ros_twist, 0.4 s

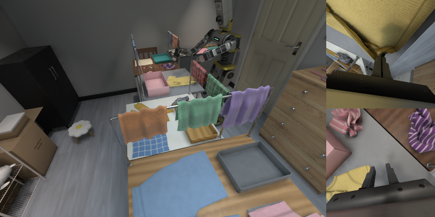R 567 -174 902, 34 -21 -91, -52 -85 0, 30. L 381 152 827, 23 57 -79, -96 0 -28, 2. Base. Camera 975 1458 1583, -12 -76 -64, -98 20 -6

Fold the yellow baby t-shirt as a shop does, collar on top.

right_twist: {linear: {x: 0.000, y: 0.000, z: 0.000}, angular: {x: 0.00, y: 0.00, z: 0.00}}
right_gripper: {position: 0.030}
left_twist: {linear: {x: 0.001, y: -0.031, z: -0.020}, angular: {x: 0.40, y: -0.09, z: 0.13}}
left_gripper: {position: 0.003}
cmd_vel: {linear: {x: 0.000, y: 0.000}, angular: {z: 0.000}}
